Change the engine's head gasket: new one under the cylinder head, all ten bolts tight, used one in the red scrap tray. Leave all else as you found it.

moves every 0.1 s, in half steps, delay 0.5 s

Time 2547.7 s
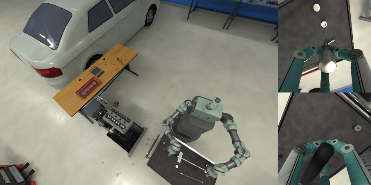C559 R551879269483597481545525586005t500490646i509505647m491505647e549850343 L642873221498598482589494454015t500521646i512495645m488494645e707818265

Rt498506497 Lt502466478 B502511504
Rt498506498m503492497 Lt502466478 B502510503
Rt498506498 Lt502466478 B502509503
Rt498506498 Lt502466478 B501508503
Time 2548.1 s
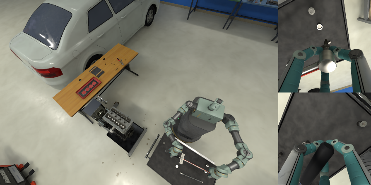C559 R555879266483597481544525586005t500490646i509505647m491505647e552850341 L646873219498598482589494455015t500521646i512495645m488494645e710818264

Rt498506497 Lt502466478 B501507503
Rt498506497 Lt502466478 B501506502
Rt498507497m503492498 Lt502466478 B501505502
Rt498506497 Lt502466478
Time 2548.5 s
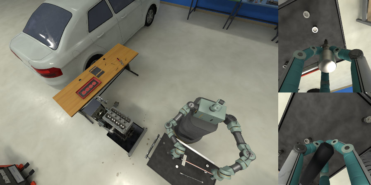C559 R560879262483597481544525587004t500490646i509505647m491505646e556850337 L652873216498598482589494456015t500521646i512495645m488494645e715818261

Rt498506497 Lt502466478
Rt498506497 Lt502466478 B500501500
Rt498506497 Lt502466478 B500502500
Rt498506497 Lt502466478 B500504501
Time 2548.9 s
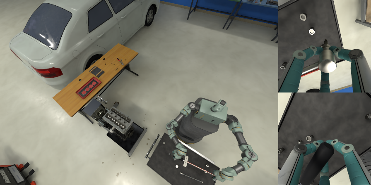C559 R563879259483597481543525587004t500490647i509505647m491505646e559850334 L656873214498598482590494456015t500521646i512495645m488494645e719818260

Rt498506497 Lt502466478 B501505502
Rt498506497 Lt502466478 B501506503
Rt498506497 Lt502466478 B501507503
Rt498506497 Lt502466478 B501509503
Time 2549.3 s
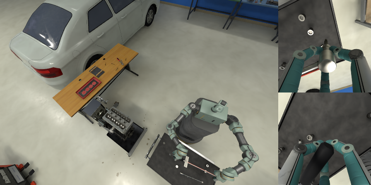C559 R564879259483597481543525587005t500490647i509505647m491505647e559850333 L656873214498598482590494457015t500521646i512495645m488494645e719818260

Rt498506497 Lt502466478 B502510503
Rt498507497m504492496 Lt502466478 B502510503
Rt498507497 Lt502466478 B502511504
Rt498506497 Lt502466478 B502511504
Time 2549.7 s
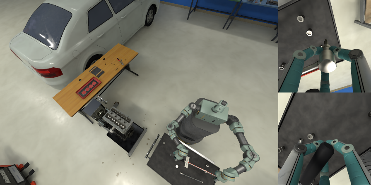C559 R566879257483597481542525587005t500490646i509505647m491505647e561850332 L658873213498598482590494457015t500521646i512495645m488494645e721818259

Rt498506497 Lt502466478 B502511504
Rt498506497 Lt502466478 B501511504
Rt498506498 Lt502466478 B501511504
Rt498506498m503493498 Lt502466478 B502511503
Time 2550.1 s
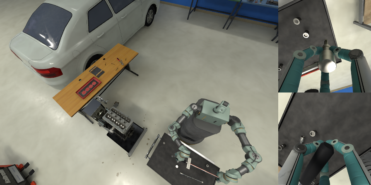C559 R571879254483597480541525588004t500490646i509505647m491505646e565850328 L664873210498598482590494458015t500521646i512495645m488494645e727818257

Rt498506497 Lt502466478 B502510503
Rt498507497 Lt502466478 B501509503
Rt498507497 Lt502466478 B501507503
Rt498506497 Lt502466478 B501506502
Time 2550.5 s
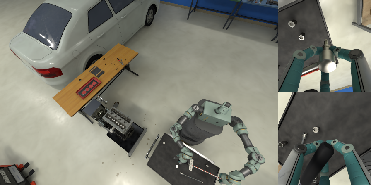C559 R575879250484597480541525588004t500490646i509505647m492505646e569850325 L669873207499598482591494459015t500521646i512495645m488494645e731818255

Rt498506497 Lt502466478 B501505502
Rt498506497 Lt502466478
Rt498506497 Lt502466478 B500502501
Rt498506497m504492497 Lt502466478
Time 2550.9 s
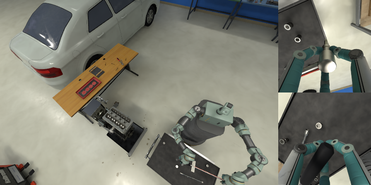C559 R580879247484597480540525588004t500490646i509505647m491505647e573850321 L674873205499598482591494460015t500521646i512495645m488494645e736818253

Rt498506497 Lt502466478 B501503501
Rt498506497 Lt502466478 B501506502
Rt498506497 Lt502466478 B502508503
Rt498506497 Lt502466478 B501508502
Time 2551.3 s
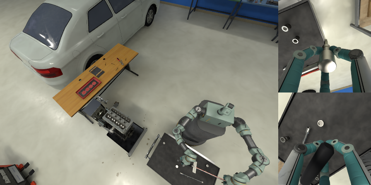C559 R582879246484597480539525589004t500490646i509505647m491506647e575850320 L676873204499598482591494460015t500521646i512495645m488494645e738818253

Rt498506497m504491497 Lt502466478 B501506502
Rt498506498 Lt502466478
Rt498506498 Lt502466478
Rt498506498 Lt502466478
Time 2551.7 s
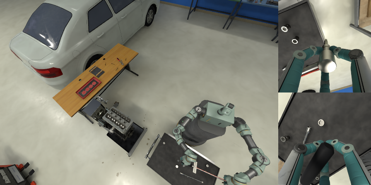C559 R583879245484597480539525589004t500490646i509505647m491505647e576850319 L677873204499598482592493460015t500521646i512495645m488494645e739818252

Rt498506497 Lt502466478
Rt498506497 Lt502466478
Rt498506497 Lt502466478
Rt498506497 Lt502466478
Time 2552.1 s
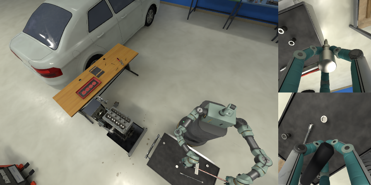C559 R587879242484597480538525589005t500490647i509505647m491505647e578850317 L682873202499598482592494461015t500521646i512495645m488494645e742818251

Rt498506497 Lt502466478
Rt498506497 Lt502466478
Rt498506497 Lt502466478
Rt498506497 Lt502466478
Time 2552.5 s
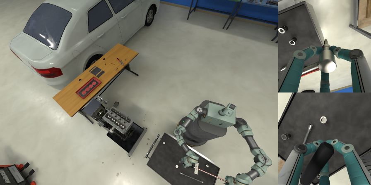C559 R586879243484597480539525589005t500490647i509505647m491505647e578850317 L680873202499598482592494461015t500521646i512495645m488494645e742818251

Rt498506497 Lt502466478
R503498506500500500500t498506497m504491496 L500494504498500500500t502466478
R499502512500502500500t498506497 L495492509490502501500t502466478
R494506519502504498500t498506497 L487492513482502504500t502466478
R491506525t498506497 L482490518473504507500t502466478
R489508527502504496500t498506497m503492497 L478490518467504510500t502466478
R487510532502504496500t498506497 L474488521463506510500t502466478
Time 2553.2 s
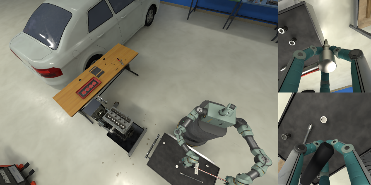C559 R586879243484597480539525589005t500490646i509505647m491505647e578850317 L681873202499598482592494461015t500521646i512495645m488494645e742818251

R485512532501504494500t498505498 L472488521461506510500t502466478
R483512534501504494500t498505498 L468488523461508510500t502465478
R484512536499504494500t498504498m501493498 L466488524461508510500t502466478
R482514538499506494500t498504499 L464486526461508510500t502465478
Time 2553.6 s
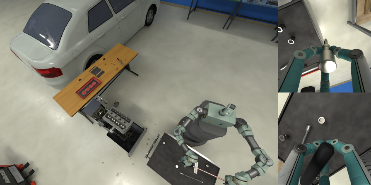C559 R585881245484597481540524589004t500490646i509505647m492505646e577851319 L679873203497596474591492460015t500521646i512495645m488495645e744817251

R482516538499506494500t498503499 L465486528461508510500t502465478
R482516538501506494500t498503499m500495499 L465486530461510510500t502465478
R482516540501504494500t498503499m499495499 L463486530461512508500t502465478
R482516540501504492500t498503499 L461486530461512508500t502465478
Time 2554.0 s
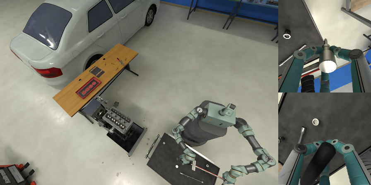C559 R582884251486597482542522588001t500492645i509505647m493503645e572854325 L673871206489586451590488458015t500521646i512495645m488495645e749817251

R480518542499504492500t499503499 L459486530461512510500t502465477
R480520542499506492500t499502498m499496499 L459486532461512510500t502465477
R480518542499506492500t499502498i499499499m499497499 L459484530461512510500t502465477
R480518542501506492500t499502499i498498499m499498500 L459484532461514510500t502465477
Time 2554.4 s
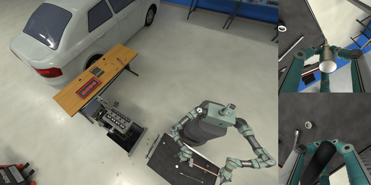C559 R578888257489598482545521587002t500491646i509506647m493503646e568857332 L666869209481572433588483456015t500521646i512495645m488495645e748817251

R480518542501504492500t499502499 L459484532461514510500t502465477m524523477
R482518540501504494500t499502500 L459486532463516510500t502465477
R484518540501504494500t499502499i497497498m500499500 L459484532463516510500t502465477
R484516540499504494500t499503499e493522531 L459486532463516510500t502465477
